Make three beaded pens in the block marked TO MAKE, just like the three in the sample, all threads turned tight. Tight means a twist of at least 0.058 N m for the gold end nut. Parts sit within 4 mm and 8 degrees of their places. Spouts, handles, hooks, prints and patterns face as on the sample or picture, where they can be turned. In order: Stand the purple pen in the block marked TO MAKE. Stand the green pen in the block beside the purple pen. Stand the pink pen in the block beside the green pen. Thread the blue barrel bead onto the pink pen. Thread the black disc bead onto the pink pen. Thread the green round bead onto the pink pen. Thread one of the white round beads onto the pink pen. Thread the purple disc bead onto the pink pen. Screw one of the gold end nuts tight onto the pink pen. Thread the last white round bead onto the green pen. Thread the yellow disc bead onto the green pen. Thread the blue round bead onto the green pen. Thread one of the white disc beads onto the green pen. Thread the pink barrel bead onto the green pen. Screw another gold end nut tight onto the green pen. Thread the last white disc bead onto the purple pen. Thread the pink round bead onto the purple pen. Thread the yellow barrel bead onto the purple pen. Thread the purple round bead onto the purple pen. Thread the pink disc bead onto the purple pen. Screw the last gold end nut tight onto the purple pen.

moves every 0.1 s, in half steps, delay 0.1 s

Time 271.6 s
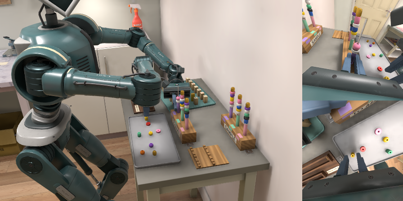C527 R486656526499600500491500400024e492592453 L521647521502534406400501498011e474603626

R498502500
hold
hold
hold
R500510500
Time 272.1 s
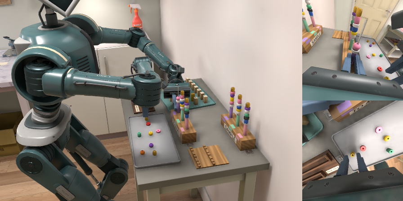C527 R485657526499600500491500400024e492592453 L521647521502534406400501498011e474603626

R500522500
R500526500
R500522500
R500516500
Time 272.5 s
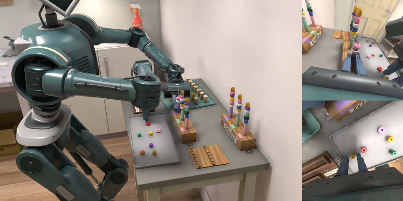C527 R485661526499600500492500400024e491594453 L521647521502534406400501498011e474603626

R500510500
hold
hold
R500498500500500500484
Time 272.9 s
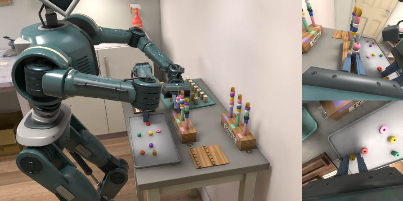C527 R485663526499600500492500400024e491595453 L521647521502534406400501498011e474603626

hold
hold
hold
R500498500
R500488500500500500495
